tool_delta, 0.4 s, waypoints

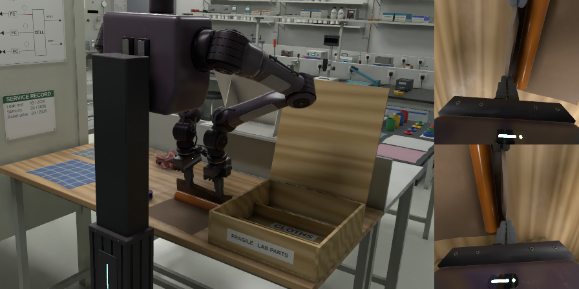R 36 622 1546, 11 98 16, 57 -19 80, 2. L -76 622 1631, 11 98 15, -57 19 -80, 2. Base. Camera 1544, 1 28 96, 100 -4 0

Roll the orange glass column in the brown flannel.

R500475496480500500498 L500525495521500500498 B500500500
